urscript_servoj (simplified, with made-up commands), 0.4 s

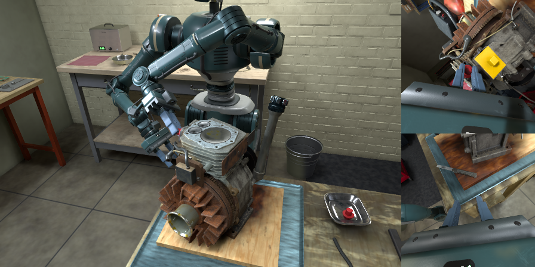R joints 32 39 -59 108 -110 49 -32, 401 -23 64, 13 72 -68, 98 -19 -1, 38. L joints 115 -6 -127 81 -101 102 -4, 541 93 294, 47 74 -48, -81 14 -58, 16. Torso joints 463. Base. Camera 1128 455 697, -77 -38 -52, -42 91 -5
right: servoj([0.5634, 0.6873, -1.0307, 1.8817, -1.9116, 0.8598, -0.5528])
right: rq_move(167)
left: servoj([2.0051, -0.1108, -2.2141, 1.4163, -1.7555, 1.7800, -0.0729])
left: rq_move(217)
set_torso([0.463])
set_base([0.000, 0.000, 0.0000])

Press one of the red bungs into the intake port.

left: servoj([2.0002, -0.1221, -2.2166, 1.4011, -1.7516, 1.7889, -0.0742])
left: rq_move(178)
set_base([0.000, 0.000, -0.0007])
